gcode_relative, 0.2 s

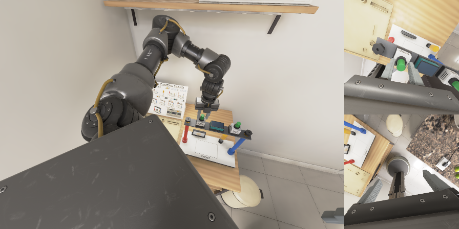R 352 -160 536, 0 0 -100, 0 -100 0, 110. L 463 330 340, 0 0 -100, 78 -62 0, 35. Base. Head 58 49. Camera 92 67 834, 35 56 -75, 85 -53 0

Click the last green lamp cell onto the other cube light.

T2 G91 G1 X-0.4 Y-0.7 Z26.7
